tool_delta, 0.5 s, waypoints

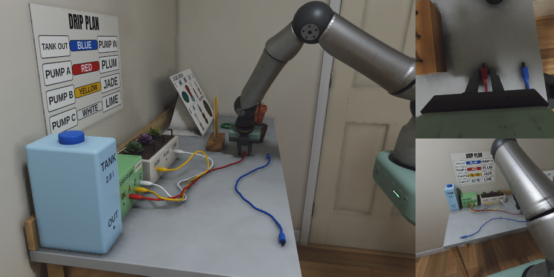R 151 419 1156, 8 90 43, 98 0 -20, 25. Base. Camera 435, 1 30 95, 100 -2 0

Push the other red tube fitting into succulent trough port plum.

R500500500500500500475 B500500500
